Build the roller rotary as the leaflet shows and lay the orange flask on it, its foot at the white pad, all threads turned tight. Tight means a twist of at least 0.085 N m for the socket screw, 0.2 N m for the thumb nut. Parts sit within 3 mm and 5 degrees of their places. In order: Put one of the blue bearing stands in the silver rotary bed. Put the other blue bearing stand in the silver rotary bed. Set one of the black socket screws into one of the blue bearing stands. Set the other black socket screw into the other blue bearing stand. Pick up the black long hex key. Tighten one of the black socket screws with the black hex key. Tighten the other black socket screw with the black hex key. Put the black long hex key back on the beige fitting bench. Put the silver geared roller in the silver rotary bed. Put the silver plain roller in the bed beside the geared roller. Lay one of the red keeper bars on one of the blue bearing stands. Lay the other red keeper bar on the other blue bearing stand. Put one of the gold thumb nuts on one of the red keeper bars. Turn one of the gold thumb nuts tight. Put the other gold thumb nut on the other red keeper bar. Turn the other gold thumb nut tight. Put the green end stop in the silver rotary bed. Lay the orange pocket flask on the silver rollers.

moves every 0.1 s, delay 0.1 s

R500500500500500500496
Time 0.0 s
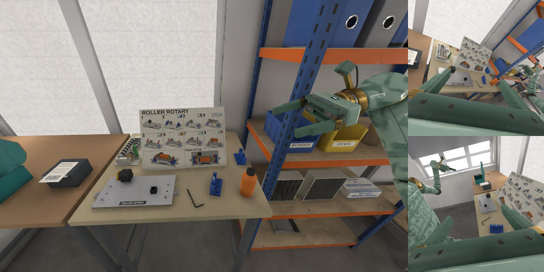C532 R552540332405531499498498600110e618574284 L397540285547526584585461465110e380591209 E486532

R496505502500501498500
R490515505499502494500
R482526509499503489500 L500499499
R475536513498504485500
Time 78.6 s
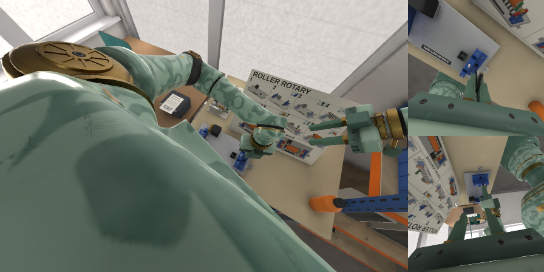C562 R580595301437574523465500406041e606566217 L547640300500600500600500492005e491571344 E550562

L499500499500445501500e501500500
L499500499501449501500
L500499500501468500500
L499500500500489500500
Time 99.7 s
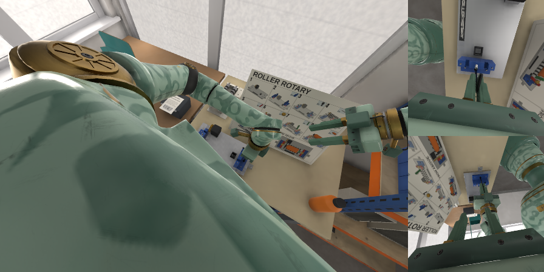C562 R580595301437574523465500406041e606566217 L548646302500600499556501583005e487579341 E550562

L500505500
L500505500
hold
hold
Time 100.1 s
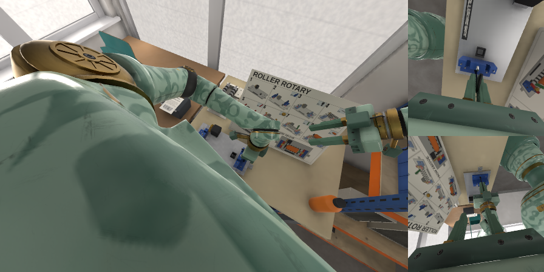C562 R580595301437574523465500406041e606566217 L548648302500600498554501584005e486580340 E550562

L500500500501500500500
hold
hold
L500500500500524499500
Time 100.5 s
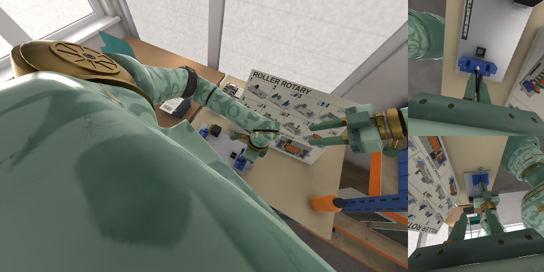C562 R580595301437574523465500406041e606566217 L548648302500600499554501584005e486580340 E550562

L500500499500548499500
L500500499500556499500
L500500499500556499500
L500499499499556499500e513480507
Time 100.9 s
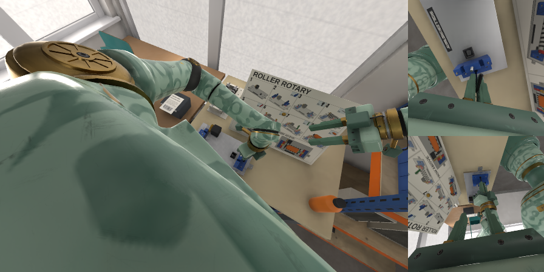C562 R580595301437574523465500406041e606566217 L547648302500600499598500521005e490573343 E550562

L500499499499556499500
L500499499500557499500
L500499499500557499500
L500499499500556499500
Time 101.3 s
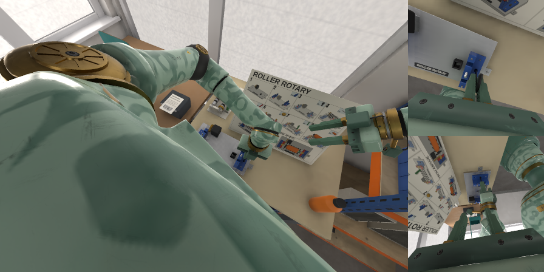C562 R580595301437574523465499406041e606566217 L547648302500600499585500448005e495567345 E550562

L500499499500556499500
L500499499500557499500
L500499499499556499500
L501499499500556499500e515481498
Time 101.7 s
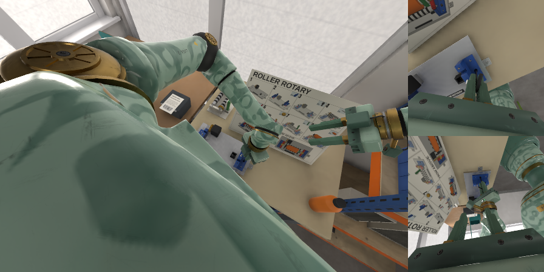C562 R580595301437574523465500406041e606566217 L547648302499600500516500401005e500560345 E550562

L501499499500557499500
L501499499500557499500
L501499499500556499500
L502499499500556499500
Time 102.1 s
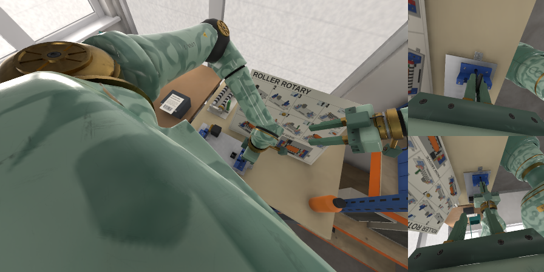C562 R580595301437574523465500406041e606566217 L547649302499600500435500424005e506552344 E550562

L502499499499557499500
L502499499499557498500e507491497
L502498498500552498500
L503494498500530498500e507487497
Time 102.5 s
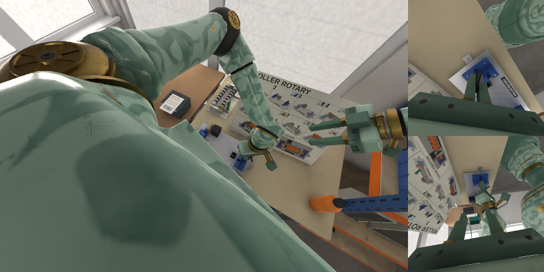C562 R580595301437574523465499406041e606566217 L547648302499600501400499508005e512545342 E550562

L503490499499502499500
L502492499499474499500
L499498500500454501500
L498500501500445501500
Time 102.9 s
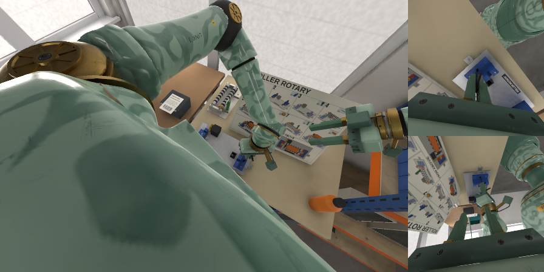C562 R580595301437574523465500406041e606566217 L547646302499600500402499478005e510545343 E550562

L499500501501444501500
L499500500501444501500
L500500500500444500500
L499500500500444500500
